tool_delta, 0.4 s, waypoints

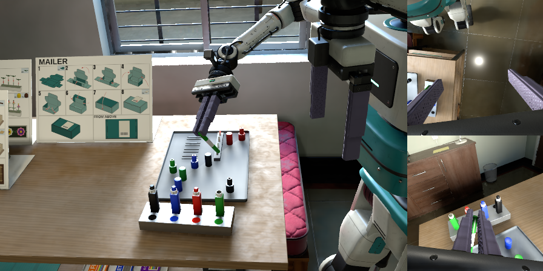R -50 608 1066, -34 46 -82, -80 32 50, 10. L 188 391 661, 0 100 0, 16 0 -99, 128. Base. Camera 1591, -3 51 86, 100 7 0

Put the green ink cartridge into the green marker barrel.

R520433555531528469490 B500500500
